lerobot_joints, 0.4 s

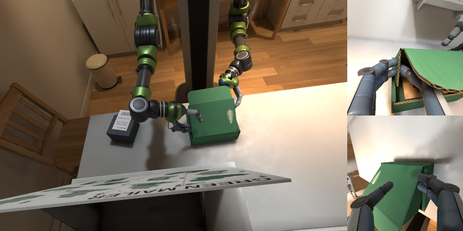R joints -3 47 40 77 -97 79, 694 6 146, -4 61 -79, 24 -77 -60, 50, tips 0 -34 145, 12 33 147, -12 34 147. L joints 1 -15 110 70 -44 31, 580 157 128, 96 0 -28, 2 -100 6, 0, tips 0 -6 141, 12 -23 147, -12 -24 146. Torso joints 666. Base. Camera 1078 48 806, -53 -16 -83, -11 99 -12
{"right_j1.pos": -3.3, "right_j2.pos": 46.8, "right_j3.pos": 40.0, "right_j4.pos": 76.5, "right_j5.pos": -96.8, "right_j6.pos": 78.6, "right_grip.pos": 40, "right_thumb_x.pos": 0.0, "right_thumb_y.pos": -33.8, "right_thumb_z.pos": 145.4, "right_index_x.pos": 11.5, "right_index_y.pos": 33.2, "right_index_z.pos": 146.6, "right_middle_x.pos": -11.5, "right_middle_y.pos": 33.6, "right_middle_z.pos": 146.8, "left_j1.pos": 1.1, "left_j2.pos": -15.3, "left_j3.pos": 110.0, "left_j4.pos": 70.3, "left_j5.pos": -43.9, "left_j6.pos": 30.6, "left_grip.pos": 0, "left_thumb_x.pos": 0.0, "left_thumb_y.pos": -6.3, "left_thumb_z.pos": 140.5, "left_index_x.pos": 11.5, "left_index_y.pos": -23.0, "left_index_z.pos": 146.9, "left_middle_x.pos": -11.5, "left_middle_y.pos": -23.5, "left_middle_z.pos": 145.7, "t1.pos": 666.0, "forward.pos": 0.0, "left.pos": 0.0, "turn_left.pos": 0.0}

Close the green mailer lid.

{"right_j1.pos": -3.5, "right_j2.pos": 46.7, "right_j3.pos": 39.7, "right_j4.pos": 76.6, "right_j5.pos": -96.6, "right_j6.pos": 78.8, "right_grip.pos": 40, "right_thumb_x.pos": 0.0, "right_thumb_y.pos": -33.7, "right_thumb_z.pos": 145.5, "right_index_x.pos": 11.5, "right_index_y.pos": 33.8, "right_index_z.pos": 146.5, "right_middle_x.pos": -11.5, "right_middle_y.pos": 33.9, "right_middle_z.pos": 146.6, "left_j1.pos": 1.2, "left_j2.pos": -15.2, "left_j3.pos": 109.9, "left_j4.pos": 70.6, "left_j5.pos": -44.1, "left_j6.pos": 30.4, "left_grip.pos": 0, "left_thumb_x.pos": 0.0, "left_thumb_y.pos": -13.3, "left_thumb_z.pos": 136.3, "left_index_x.pos": 11.5, "left_index_y.pos": -16.0, "left_index_z.pos": 145.1, "left_middle_x.pos": -11.5, "left_middle_y.pos": -18.0, "left_middle_z.pos": 144.0, "t1.pos": 665.9, "forward.pos": 0.0, "left.pos": 0.0, "turn_left.pos": 0.0}
